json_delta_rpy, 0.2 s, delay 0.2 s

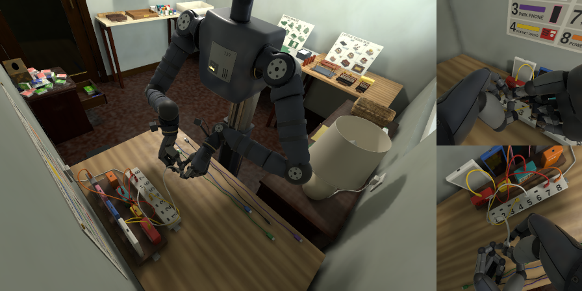R 415 113 213, -10 81 -58, 52 -45 -72, 0, tips 15 38 124, 16 57 125, 7 44 63, -10 41 57, -22 41 52. L 415 121 196, 55 -42 -72, -69 -71 -12, 6, tips 18 -32 107, 18 -59 108, 6 -45 63, -10 -43 56, -22 -42 50. Base. Camera 708 497 856, -56 -42 -72, -69 71 12

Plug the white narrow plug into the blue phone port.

{"right": {"thumb": {"thumb_x": 0.9, "thumb_y": -1.0, "thumb_z": 0.3}, "ring": {"ring_x": -0.4, "ring_y": 1.5, "ring_z": -0.4}}, "left": {"grip": 0.16, "thumb": {"thumb_x": -0.5, "thumb_y": 1.4, "thumb_z": 0.2}, "index": {"index_x": 0.0, "index_y": -2.4, "index_z": -0.1}, "middle": {"middle_x": 0.0, "middle_y": 1.8, "middle_z": 5.6}, "ring": {"ring_x": 0.1, "ring_y": 1.9, "ring_z": 3.9}, "little": {"little_x": 0.3, "little_y": 0.9, "little_z": 2.5}}}
